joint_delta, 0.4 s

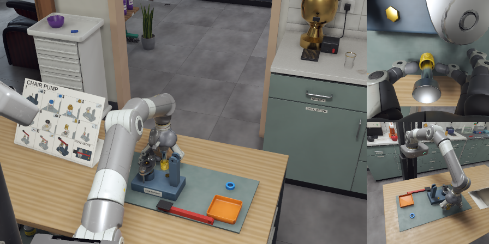R joints -2 64 -13 54 -7 73 -106, 792 -44 40, 1 0 -100, 24 97 0, 34, tips 0 -32 158, 30 95 176, 0 26 160, -30 95 176. Torso joints 817. Camera -760 -340 1285, 83 11 -55, 13 -99 -1

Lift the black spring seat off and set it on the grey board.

R495435494505464575479514t500495500i500524485m500508499r500524485
